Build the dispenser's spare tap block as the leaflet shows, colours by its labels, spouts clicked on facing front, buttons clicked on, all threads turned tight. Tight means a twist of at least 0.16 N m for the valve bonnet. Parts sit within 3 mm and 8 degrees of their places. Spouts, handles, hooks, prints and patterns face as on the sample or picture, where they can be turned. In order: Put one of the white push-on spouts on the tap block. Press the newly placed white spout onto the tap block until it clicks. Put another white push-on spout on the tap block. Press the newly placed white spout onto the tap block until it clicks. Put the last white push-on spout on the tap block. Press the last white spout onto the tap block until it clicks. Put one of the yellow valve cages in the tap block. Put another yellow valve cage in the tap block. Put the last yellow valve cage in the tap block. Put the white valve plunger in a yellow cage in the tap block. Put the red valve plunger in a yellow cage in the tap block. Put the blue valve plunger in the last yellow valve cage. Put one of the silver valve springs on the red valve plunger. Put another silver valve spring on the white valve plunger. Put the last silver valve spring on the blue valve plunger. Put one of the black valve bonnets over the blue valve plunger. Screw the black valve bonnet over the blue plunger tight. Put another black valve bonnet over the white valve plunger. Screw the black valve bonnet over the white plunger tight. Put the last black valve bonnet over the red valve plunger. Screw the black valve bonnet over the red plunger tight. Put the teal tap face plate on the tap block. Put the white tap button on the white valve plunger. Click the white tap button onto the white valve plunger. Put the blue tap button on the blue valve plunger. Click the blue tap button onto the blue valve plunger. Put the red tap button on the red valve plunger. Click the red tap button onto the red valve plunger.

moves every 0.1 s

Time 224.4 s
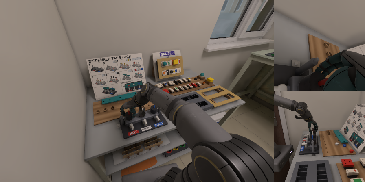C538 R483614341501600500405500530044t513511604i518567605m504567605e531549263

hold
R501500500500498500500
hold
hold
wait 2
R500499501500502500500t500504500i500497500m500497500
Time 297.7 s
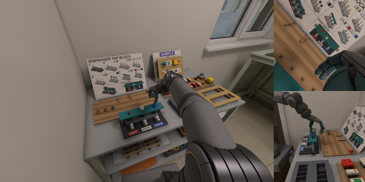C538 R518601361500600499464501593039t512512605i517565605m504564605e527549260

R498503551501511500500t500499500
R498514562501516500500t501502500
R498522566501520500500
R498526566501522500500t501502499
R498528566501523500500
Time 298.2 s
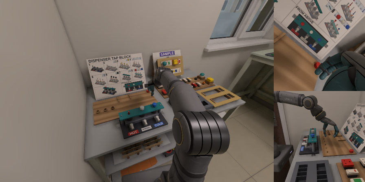C538 R517606384500600499485501599040t512513605i517565605m504565605e527551282

R498528566501523500500t500501500
R498527564501522500500
R498525561501520499500
R498524550501516499500
R499523534
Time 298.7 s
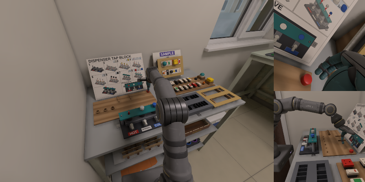C538 R516617410500600499514501599039t513513605i517565605m504565605e521564306

R500518518
R501511507
hold
R500501501
hold
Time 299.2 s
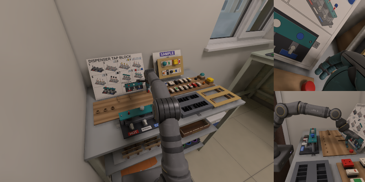C538 R516622414501600499518500598039t513513605i517565605m504565605e520569310

hold
R501504499t500503500i500498500m500498500
R502509499t500505500i500495500m500495500
R502513499t500505500
R502514500t500505500i500495500m500496500
R501510500t500505500i500495500m500496500
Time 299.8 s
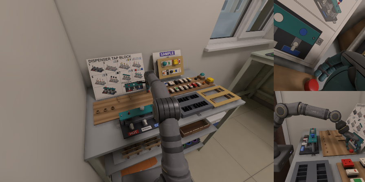C538 R516626414501600500518500598029t513519605i517560605m504560605e520569311

Rt500505500i500495500m500496500
Rt500505500i500495500m500496500
Rt500505500i500495500m500496500
Rt500500499i501500500m500495500
Rt500503499i500498500m499500500
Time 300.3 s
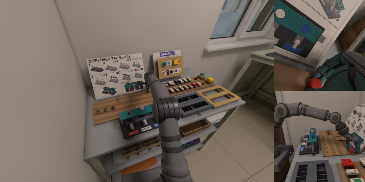C538 R516627414501600500518500598019t513522605i518555606m504555605e520569311

Rt500507498i500497499m500500499
Rt500506499
hold
hold
R500491498m500498500
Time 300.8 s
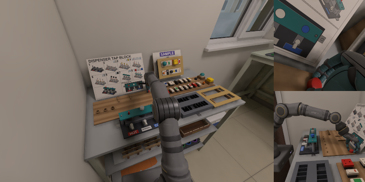C538 R516627414501600500518500598019t513524604i518554605m504556605e520569311

R498483494
R490475479500497501500
R483474462500494501500
R476475447500491500500
R473477440500488500500
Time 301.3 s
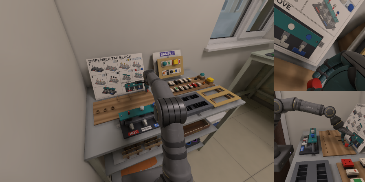C538 R512619404500600500513500599018t513524604i518554605m503556605e520561301

R472480438500487500500t501505499m500498499
R472480437500486500500
R472481437499486500500
R472481437499486500500t500505499
R472481438499486500500
